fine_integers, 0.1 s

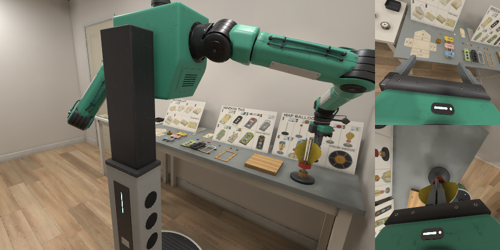R 494 -595 173, 0 0 -100, -90 -45 0, 2. L 330 560 302, 76 -22 -61, -17 -97 15, 110. Base. Camera -557 -529 500, 81 53 -26, 55 -83 2
49386,-59509,17266,-26668,16527,-25,183,32999,55960,30197,26423,-1270,12639,11000,0,0,0

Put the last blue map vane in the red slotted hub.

49393,-59522,17249,-26663,16529,-37,1483,32989,55942,30205,26414,-1266,12641,11000,0,-15,-1
